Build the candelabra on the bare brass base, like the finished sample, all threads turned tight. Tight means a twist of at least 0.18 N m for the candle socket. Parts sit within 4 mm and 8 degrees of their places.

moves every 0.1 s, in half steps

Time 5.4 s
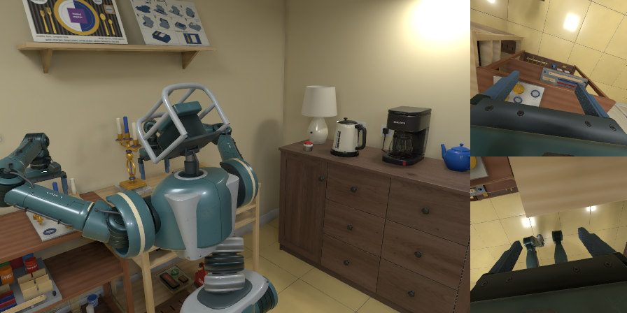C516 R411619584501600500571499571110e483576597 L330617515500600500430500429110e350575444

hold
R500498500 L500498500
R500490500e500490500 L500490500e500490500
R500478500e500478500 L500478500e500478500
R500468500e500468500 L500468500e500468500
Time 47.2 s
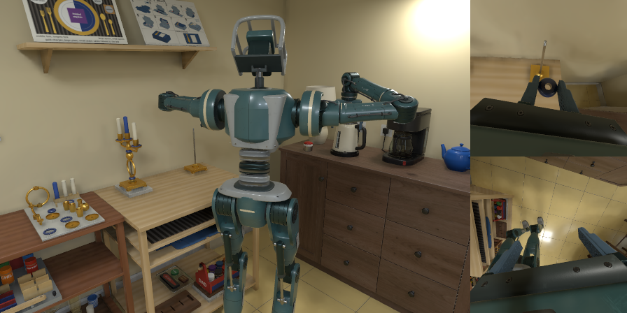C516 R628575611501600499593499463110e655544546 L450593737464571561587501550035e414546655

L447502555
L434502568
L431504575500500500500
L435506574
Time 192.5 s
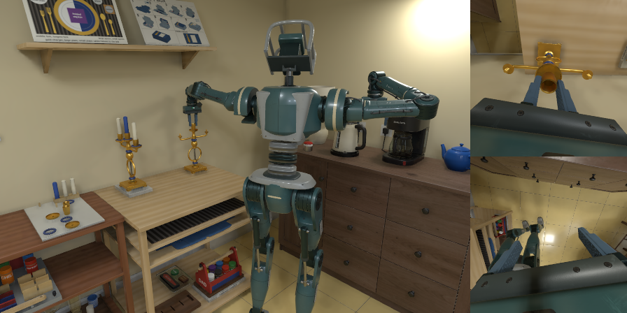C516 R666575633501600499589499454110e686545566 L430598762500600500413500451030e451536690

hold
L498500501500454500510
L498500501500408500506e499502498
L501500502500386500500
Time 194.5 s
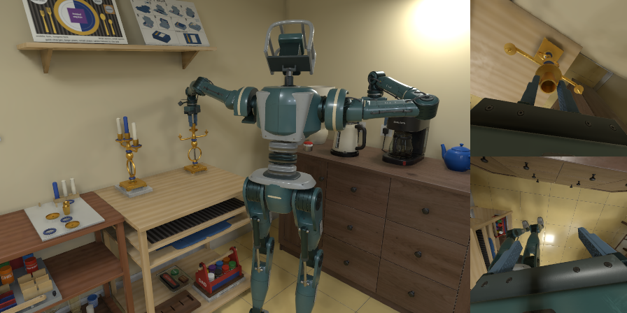C516 R666575633501600499589499454110e686545566 L430598762500600500546500589036e454530692

L500500500500386500500
L500500500500386500500
L500500500499388498500
L500500500499388498500
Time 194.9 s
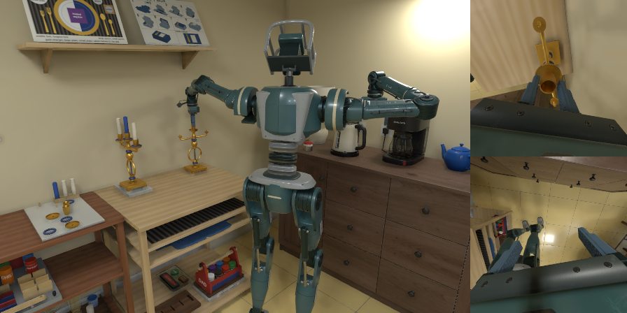C516 R666574633501600499589499454110e686545566 L430598762500600500475500597036e456528693

L500500500500386500500
L499500498498386501500
L500500500498388501500e507496505
L500500500500388500500
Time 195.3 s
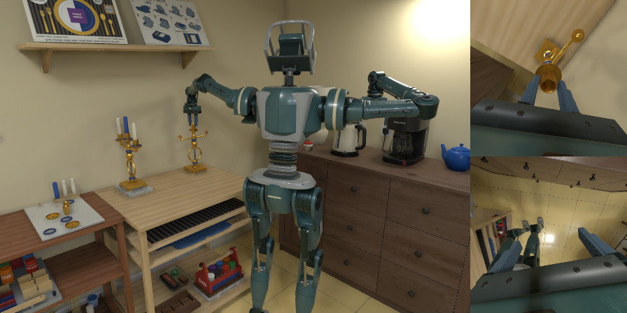C516 R666574633501600499589499454110e686545566 L430598762500600500407500538036e458527694

L500502500500394500500
L500500500500432500500
hold
hold
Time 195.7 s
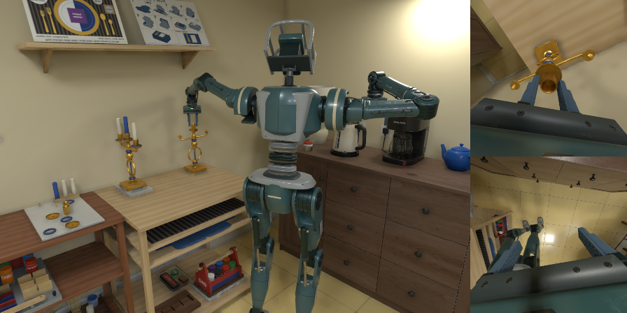C516 R666575633501600499589499454110e686545566 L430598762500600500400500498036e459525695

hold
hold
hold
L499500498
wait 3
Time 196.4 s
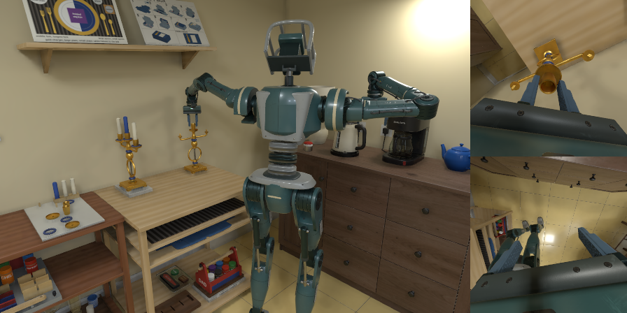C516 R666575633501600499589499454110e686545566 L430598762500600500400500499036e459525695

L500500500500544500482
L500500500500590500500
L500500500500610500500
L497500499500610500500
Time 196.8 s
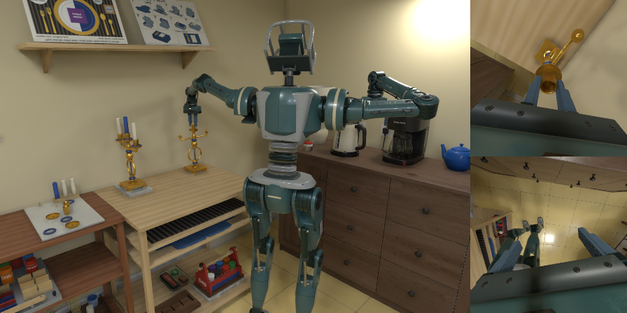C516 R666575633501600499589499454110e686545566 L430598762500600500412500548029e458527694

L497500499500610500500
L498500501502612499500
L500500500502612499500
L500500500500612500500
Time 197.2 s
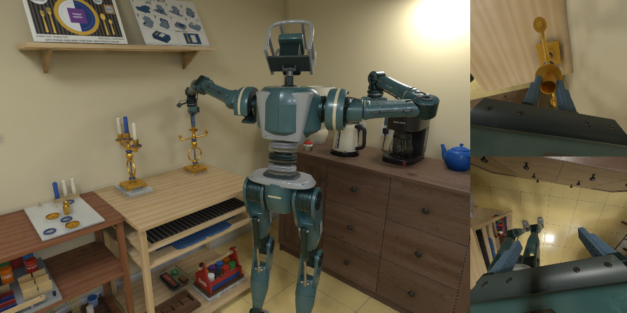C516 R666575633501600499589499454110e686545566 L430598762501600500475500597029e456529693

L500500500501612502500
L499500498501610502500
L499500498500610500500
L499500498500612500500
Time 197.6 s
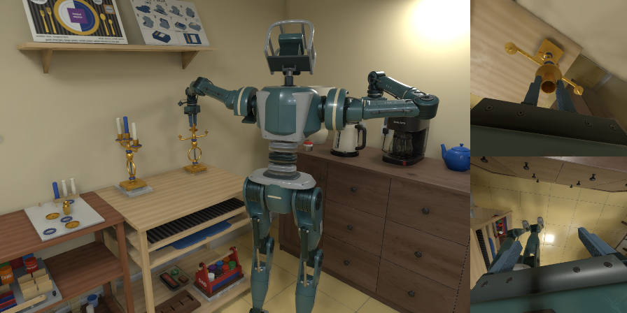C516 R666575633501600499589499454110e686545566 L430598762500600500561500579029e454531692

L499500498500612500500
L499500498502612499500
L499500498502612499500
L499500498500612500500
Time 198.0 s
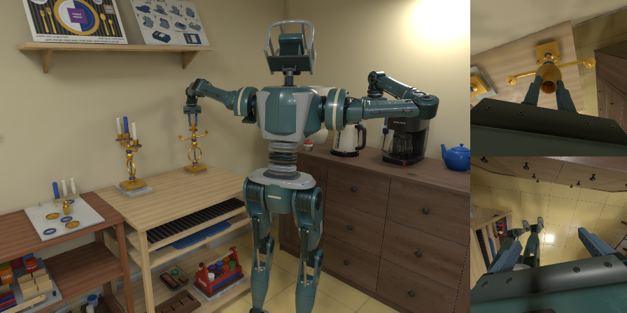C516 R666575633501600499589499454110e686545566 L430598762500600500598500520029e453532691

L499500498500610500500
L499500498500610500500
L497500499500612500500
L497500499500612500500
